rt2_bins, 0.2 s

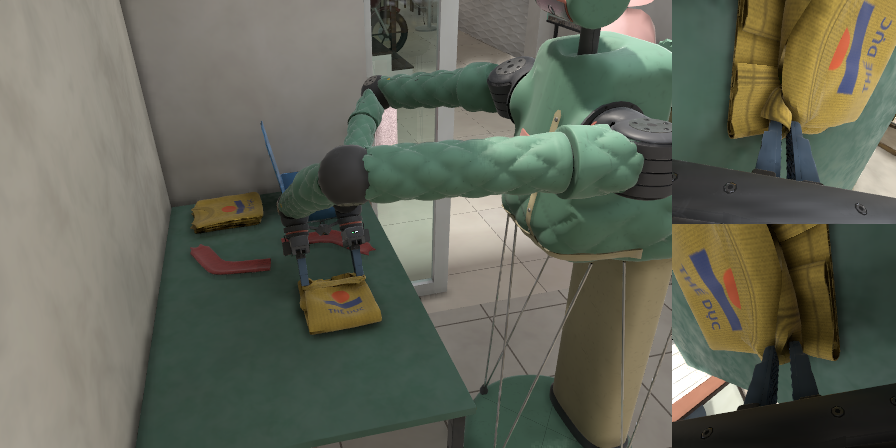R 546 -166 42, 0 57 -82, -1 -82 -57, 13. L 697 -167 41, 1 58 -82, 1 82 58, 7. Base. Camera 791 1054 923, -13 -85 -50, -98 19 -7

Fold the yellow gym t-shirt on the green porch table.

0 128 127 129 128 127 128 202 128 126 129 128 129 128 215 128 128 128
